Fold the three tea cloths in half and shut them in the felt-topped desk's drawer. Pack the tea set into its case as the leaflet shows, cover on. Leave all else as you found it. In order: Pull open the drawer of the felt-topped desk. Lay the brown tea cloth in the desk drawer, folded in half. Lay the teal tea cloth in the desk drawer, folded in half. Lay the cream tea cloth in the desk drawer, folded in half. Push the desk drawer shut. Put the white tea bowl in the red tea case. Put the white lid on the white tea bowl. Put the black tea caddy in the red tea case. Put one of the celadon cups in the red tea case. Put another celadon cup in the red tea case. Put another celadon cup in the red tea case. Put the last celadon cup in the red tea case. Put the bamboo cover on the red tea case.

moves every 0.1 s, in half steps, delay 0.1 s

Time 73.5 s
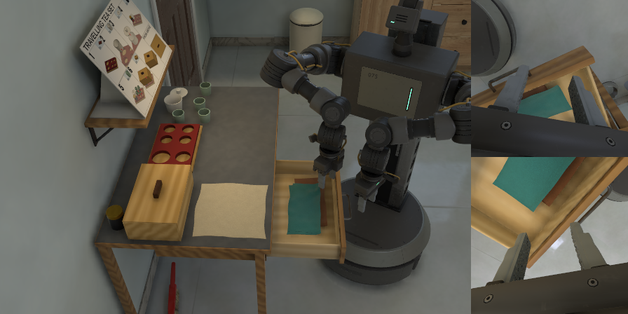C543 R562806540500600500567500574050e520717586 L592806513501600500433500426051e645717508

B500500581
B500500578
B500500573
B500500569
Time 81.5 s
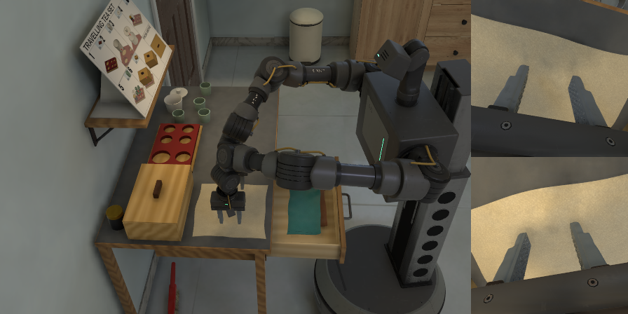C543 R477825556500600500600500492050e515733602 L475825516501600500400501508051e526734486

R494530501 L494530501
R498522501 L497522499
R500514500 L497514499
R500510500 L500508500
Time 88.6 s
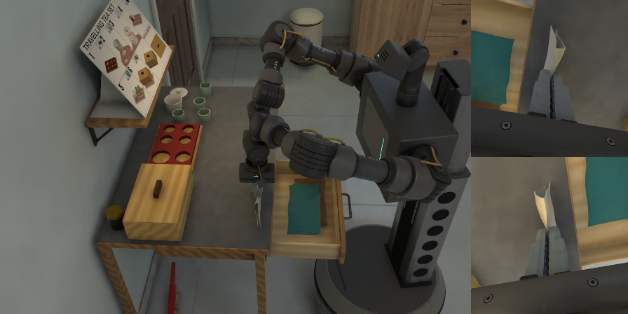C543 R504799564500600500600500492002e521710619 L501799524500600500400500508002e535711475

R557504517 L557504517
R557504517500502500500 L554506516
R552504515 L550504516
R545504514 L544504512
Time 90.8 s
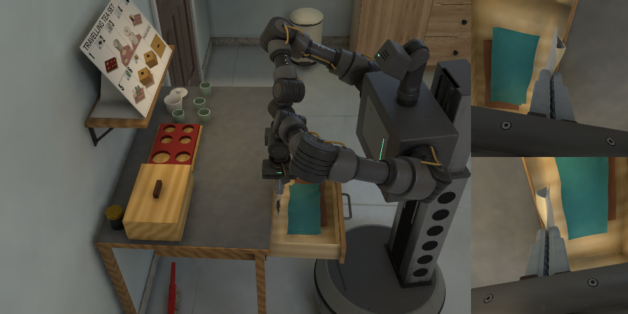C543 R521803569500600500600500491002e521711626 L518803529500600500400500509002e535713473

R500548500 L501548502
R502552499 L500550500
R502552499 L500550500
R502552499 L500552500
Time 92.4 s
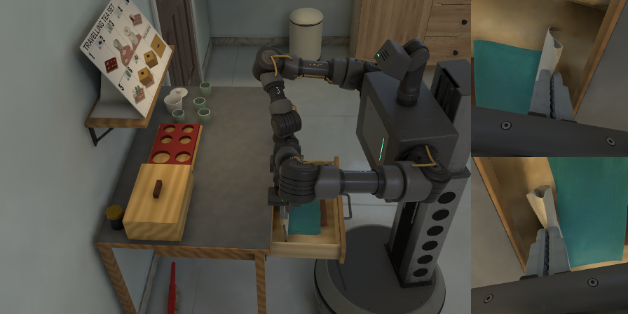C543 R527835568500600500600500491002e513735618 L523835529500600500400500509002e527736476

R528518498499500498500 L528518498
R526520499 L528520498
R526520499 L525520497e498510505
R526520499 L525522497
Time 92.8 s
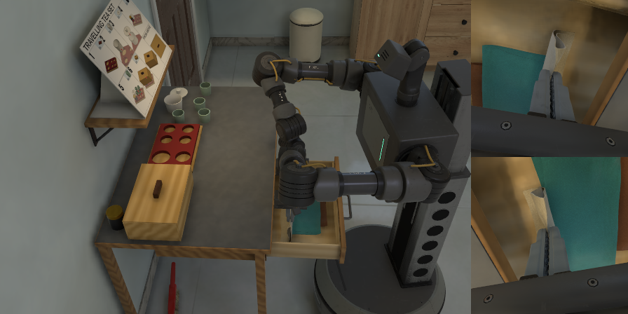C543 R531838568500600500600500491002e512738617 L528838528500600500400500509002e526738476

R525522497 L524520499
R525522497 L526522499
R525522497 L525522497
R526522499 L525522497
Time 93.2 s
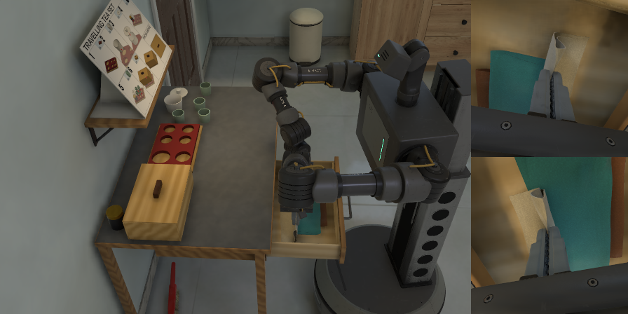C543 R536843567500600500600500491002e512742614 L533843528500600500400500509002e526741477

R526522499 L526522499
R525522497 L523520498
R525520497e502518477 L525522497
R523520498e501516479 L525522497
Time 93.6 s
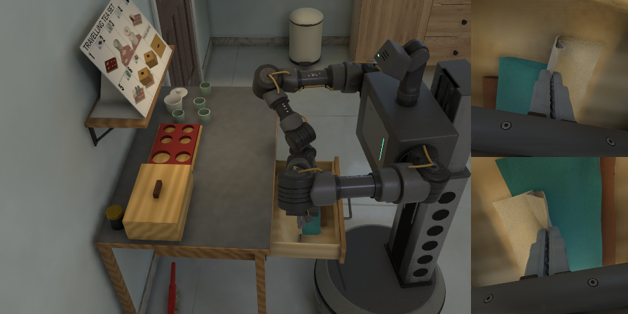C543 R541847567501600500600499491002e511747610 L538847527500600500400500509002e525745477

R526522499e502516477 L525522497
R526522499e502522477 L526520499
R526522499e501526479 L526522499
R521518497 L521520499
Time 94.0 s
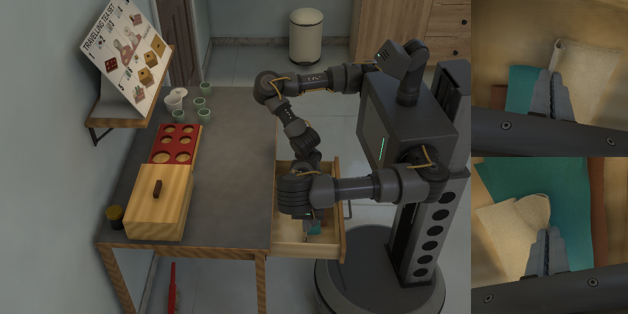C543 R547852566500600500600500491002e512752605 L543852527500600500400500509002e525751479

R519516498 L519518498
R513512498 L513512498
R511508499 L509506500
L504502500
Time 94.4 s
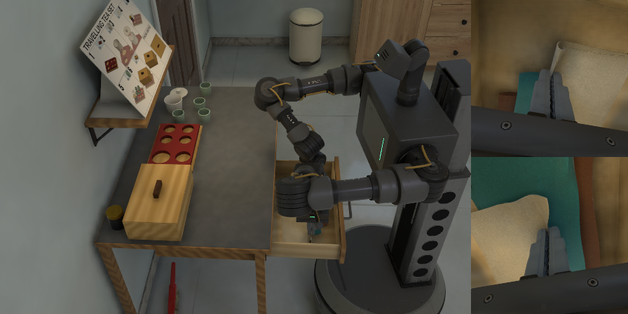C543 R550855566501600500600499491002e512755602 L547855526500600500400500509002e525754480

hold
hold
R500500500500500500524 L500500500500500500524
hold
hold
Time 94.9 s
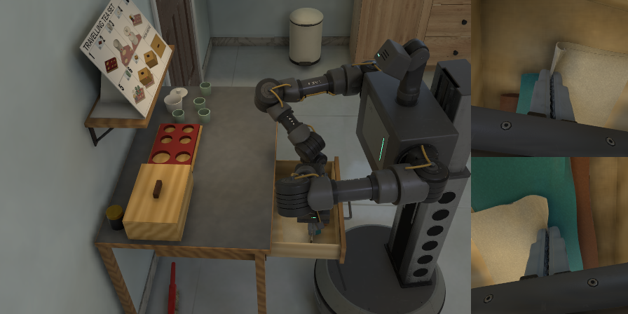C543 R551855566501600500600499491002e512755602 L547855526500600500400500509002e525754480

hold
hold
hold
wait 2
R503498501 L504498500
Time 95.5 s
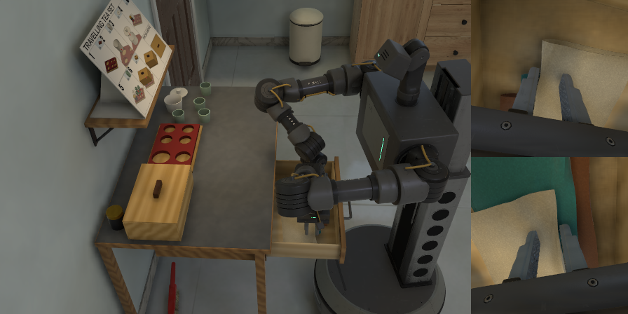C543 R551855566501600500600499491026e512755602 L547855526500600500400500509026e525754480

R504496500 L506496499
R509490500 L511490499
R512484501501500502500 L513484498
R510470502 L511474499
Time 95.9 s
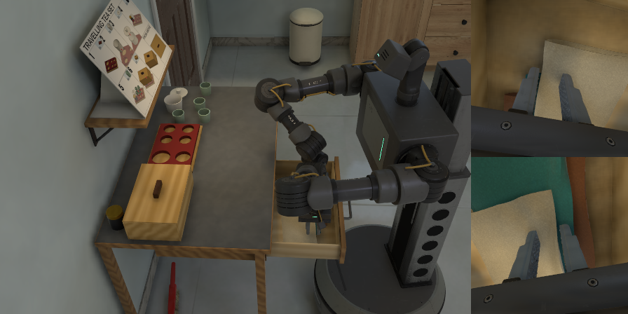C543 R552854566501600500600499491026e512754602 L548854526500600500400500509026e525753480

R505458502 L507462497
R502442504 L503450496
R498434505 L500442496e505440493
R494428510 L497438493e509434491
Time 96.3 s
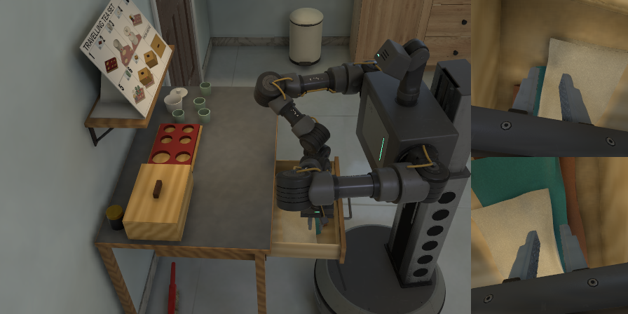C543 R553843567500600500600500491026e513744601 L549845526500600500400500509026e525744480

R488428517500502500500 L493440490501498502500
R479428530501504502500 L487446486500496504500
R468430544501506502500 L482454480500494504500
R460432555501506502500e515426591 L474460475499494507500
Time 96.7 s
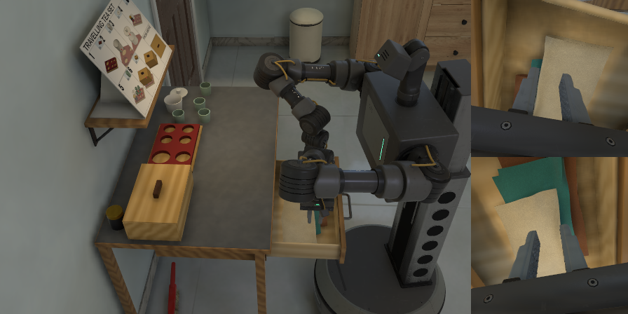C543 R550831571499600500599501489026e514733607 L548835523498600500400498508026e527735477

R454432562500508504500 L471462472499492507500
R453432565500508504500 L468464471499492507500
R452430565502508504500 L468462471501492506500
R452430565502508504500 L469462468500492509500
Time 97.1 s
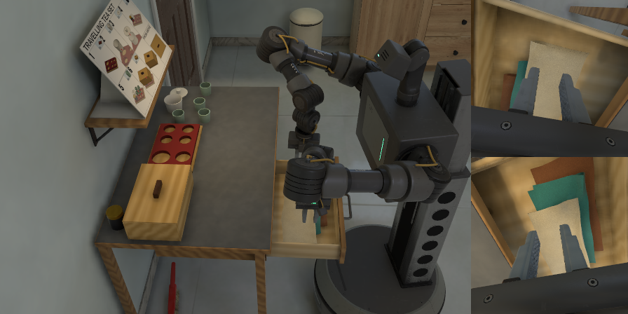C543 R541817583496600500599504484026e518719627 L542827518493600500400493503026e530727470

R452430565502508504500 L470464470500492509500
R452430567502508504500 L470464470500492509500
R454432566502508504500 L470464470500492509500
R453436563502508504500 L470464470499492507500
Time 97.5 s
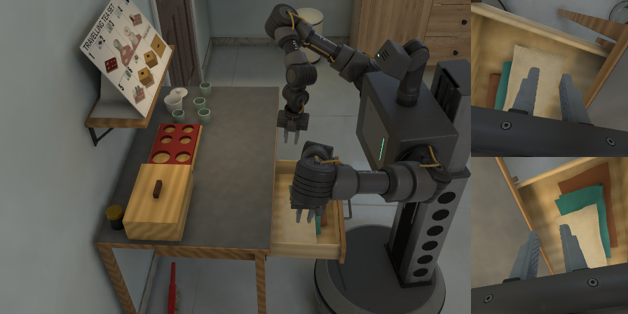C543 R530801598494600501597506478026e529708653 L535819511487599499401487496026e536720460

R456440557502508504500e554470565 L471468472499492507500
R466454545502506504500e547466542 L479476479501494506500
R479468530502504504500e537466522 L486482485
R490482516e521478507
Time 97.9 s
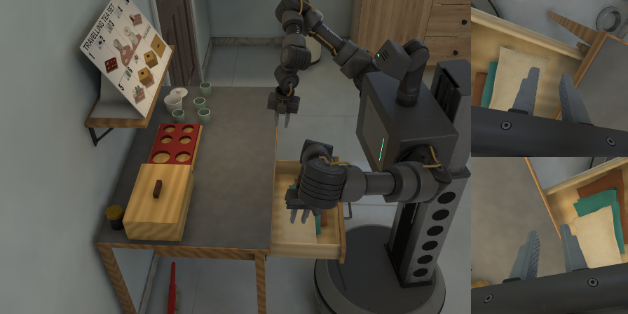C543 R523792607492600502596509474026e539702663 L531814507483599499402483492026e539716454

Re509490500
L498500501
hold
hold
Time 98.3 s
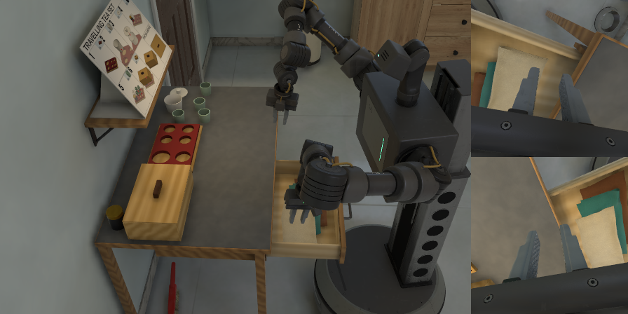C543 R523791608491600502596509474026e540701663 L530813506483599499402483492026e540716454

hold
B499500499
B493500492
B483500478
B470501462
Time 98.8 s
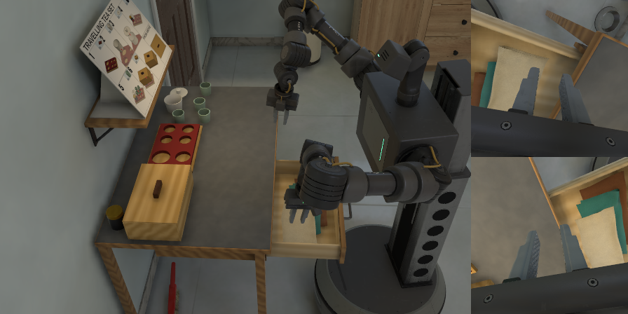C543 R523791609492600503596509473026e542701664 L530814507483599499402483493026e540716455

R509496505 B459502448
L504496505 B450503438
R505498502 B444504431
R503500501500502500500 B441504428
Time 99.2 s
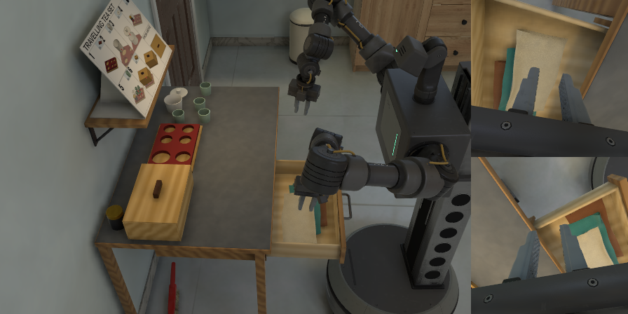C543 R549791624492600504591509460026e574701676 L541813523483599502402483507026e543716469

L502500499 B441504429
B443504432
B450503439
B458502449
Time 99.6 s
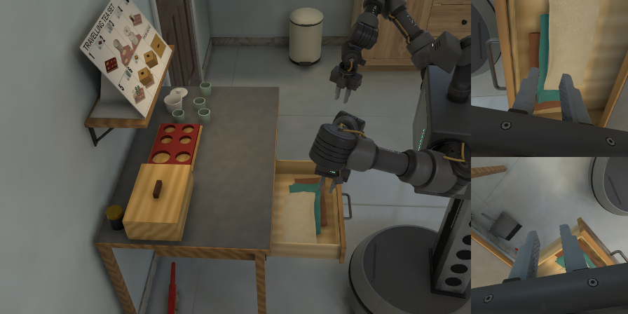C543 R595791641493600505579509439026e637701686 L563813544484598505406483530026e553716494

R495500498 L496502497 B469501463
B481501477
R494500496 B493500491
R492502497500498500500 L495502498
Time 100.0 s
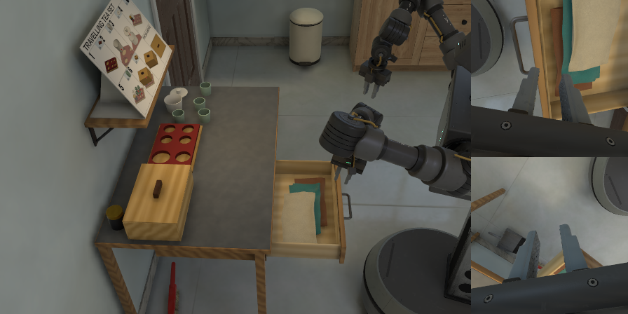C543 R614791644493600506573509432026e655701685 L574813551484598507409482539026e557716500

hold
hold
R504498500
hold
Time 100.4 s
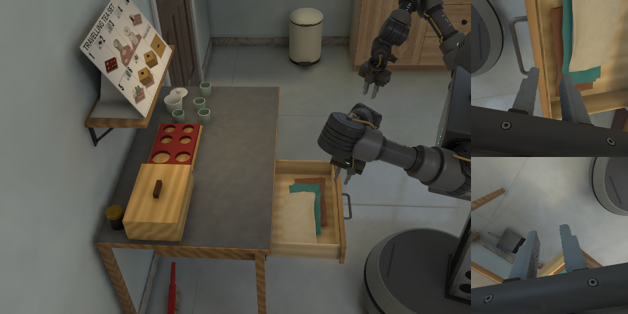C543 R613791644493600506573509432026e655701685 L573814551484599507409483539026e557716500

hold
hold
hold
hold
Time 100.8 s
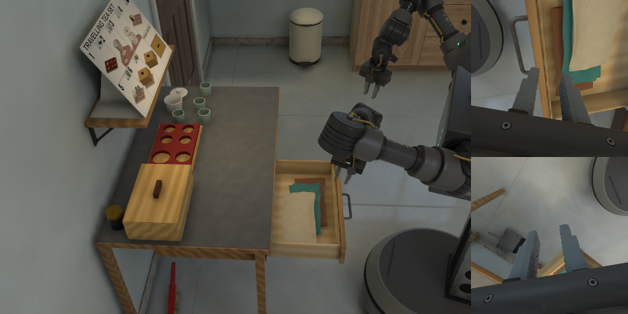C543 R614791644493600506573509432026e655701685 L573813551484599507409483539026e557716500

L504504500502498504495
L507512501502496508500
L512522501502492514500
L520530504505492520495e512498581
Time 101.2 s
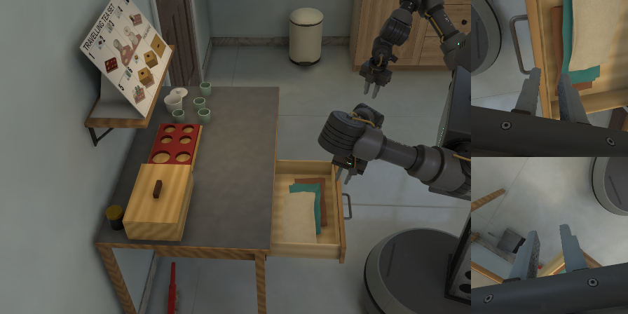C543 R614791644493600506573509432026e655701685 L574815551481598508409479537021e557716505

L528534508508494521500e560440633
L521526501507492519495e607390657
L506512495502492514500e626390641
L499502494501494506497e593432588
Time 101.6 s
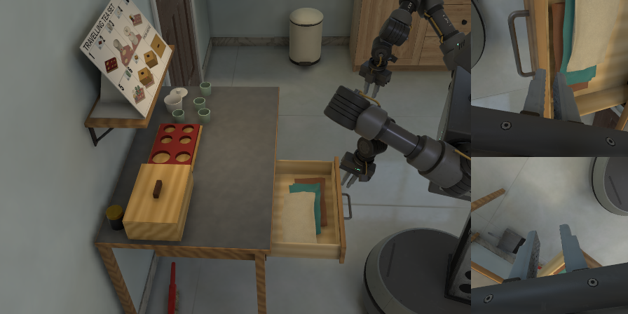C543 R613791644493600506573509432026e655701685 L578821552469594510411467532011e568706525

L496500497501498502500
L496500497502500499497
hold
hold
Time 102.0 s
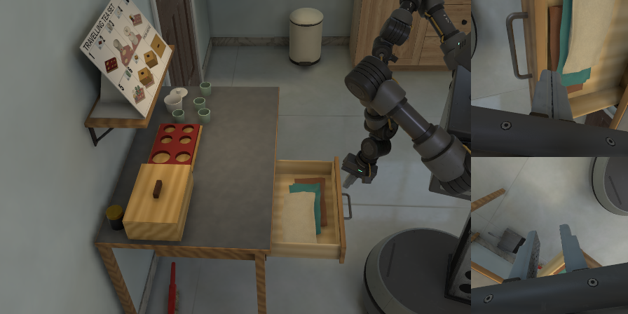C543 R614791644493600506573509432026e655701685 L577821551465593510412464529000e579698537

hold
hold
L502506499500498500500
L504516500500496500500e493522512
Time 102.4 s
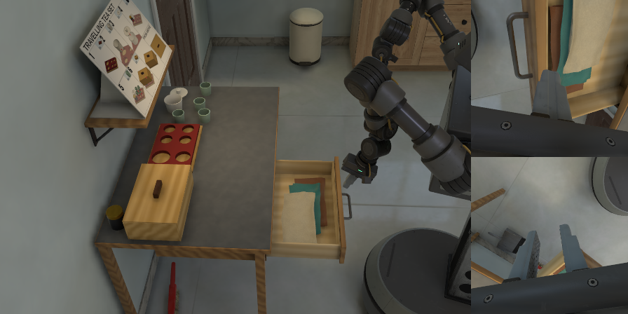C543 R614791644493600506573509432026e655701685 L578821551465593510412464529000e579698537

L507530501500492500500e484542523
L510542502501488502500e476562534
L513554500501486502500e475580545
L514560502502484504500e478594551
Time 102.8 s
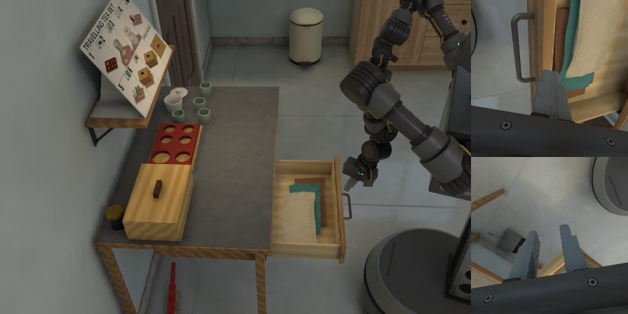C543 R614791644493600506573509432026e655701685 L579827551464593508410463524000e575709543

L512560501502484508500e492598562
L508556503502484513500e510596571
L504546503503486516500e520588570
L501536502503488516500e531576565
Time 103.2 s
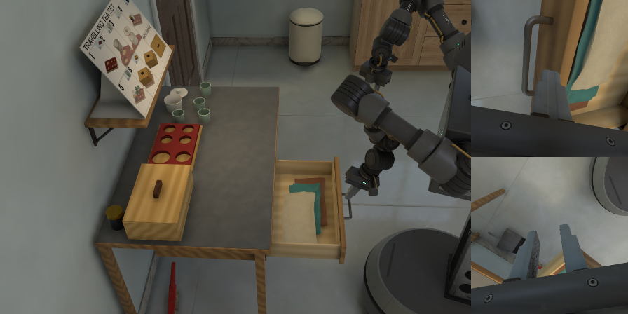C543 R614791644493600506573509432026e655701685 L581838551459591506410459515000e574723552

L498524501502492514500e539546559
L498516501500494509500e543518548
Le533502531
hold
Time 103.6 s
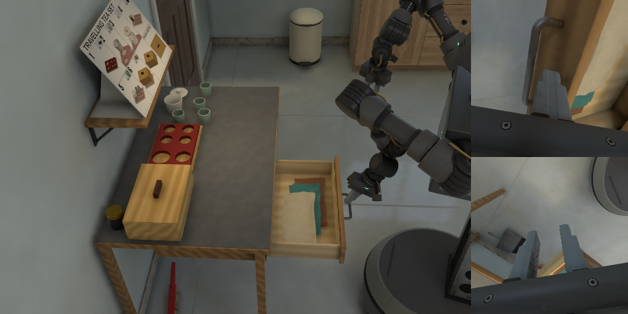C543 R614791644493600506573509432026e655701685 L581844552451587504413451508000e581734563

hold
hold
hold
hold
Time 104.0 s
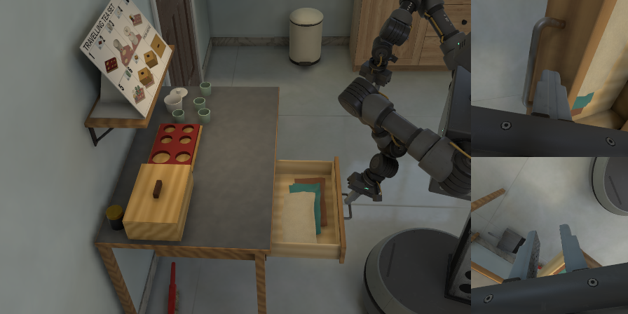C543 R614791644493600506573509432026e655701685 L581844552451587504413451508000e582733564

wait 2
L497500499501500502500
L495500498e494506496
L488500499e478506482
L480500501e464506466
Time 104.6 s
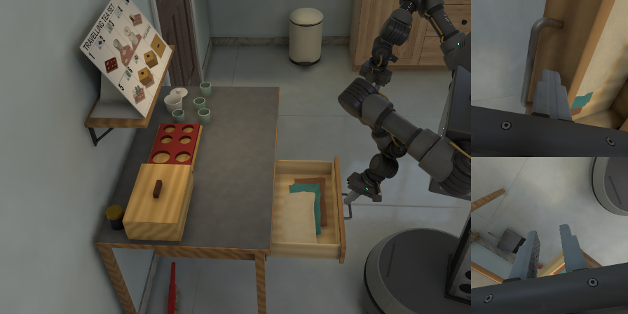C543 R614791644493600506573509432026e655701685 L580844552450587504414450508000e581734563

L470500501e449508449
L461500503503500501500e441510437
L453500503e434516423
L448500503e435516416
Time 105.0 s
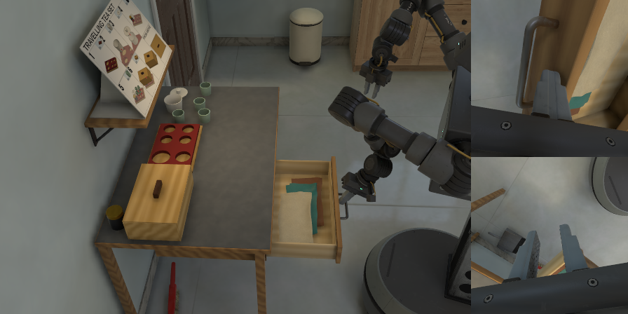C543 R614791644493600506573509432026e655701685 L573844552450586505414450507000e570736552

L446500504e447510421
L444500505
L444500505
L444498505
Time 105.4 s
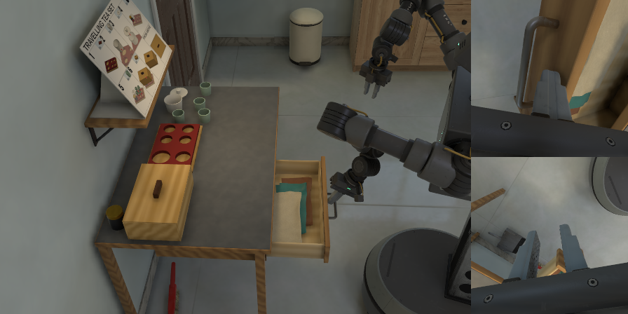C543 R614791644493600506573509432026e655701685 L564844553450586505414450507000e562737540

L444498505e473504440
L444498505e471514434
L444498505e475518439
L444498505e479518442
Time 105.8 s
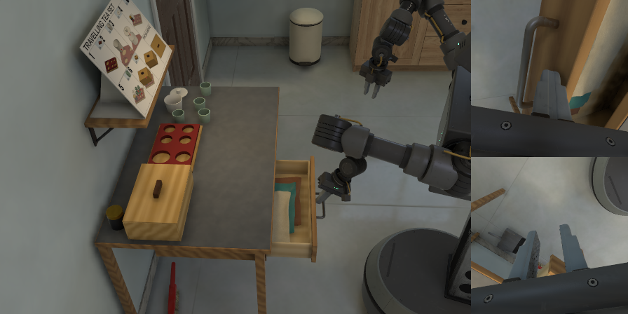C543 R614791644493600506573509432026e655701685 L552844554450587505414450507000e555739524

L444498505e481522442
L446498504
L446500504
L447500505e492514464
